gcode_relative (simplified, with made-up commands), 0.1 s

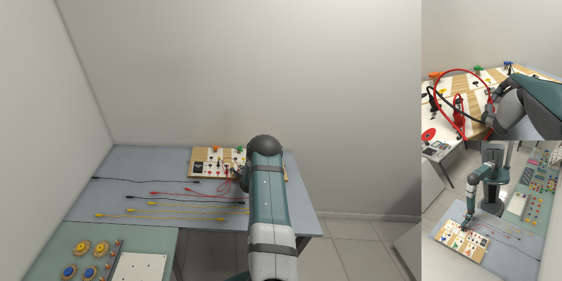R 654 -275 31, 65 21 -74, 37 -93 7, 1, tips 21 35 107, 19 56 108, 6 45 63. Base. Camera 17 142 873, 72 -29 -63, -37 -93 0

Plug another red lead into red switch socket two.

G91 G1 X0.0 Y0.1 Z-1.2 A0.0 B0.0 C0.0 S0.0
